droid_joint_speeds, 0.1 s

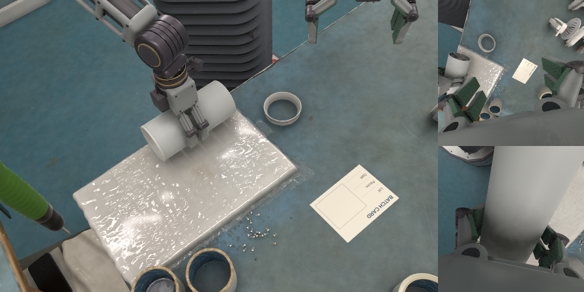R joints 115 10 -128 90 -66 59 -70, 569 12 55, 7 0 -100, 69 72 5, 89. L joints 133 56 -117 96 113 -98 35, 556 333 311, 0 0 -100, 0 100 0, 112. Torso joints 243. Camera 1044 241 742, -52 -18 -84, -14 98 -12

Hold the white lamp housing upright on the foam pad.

[0.29, 0.15, -0.10, 0.49, -0.59, -0.49, 0.04, 0.30, -0.01, 0.00, 0.01, -0.01, 0.01, 0.00, -0.05, 0.00, 0.000]
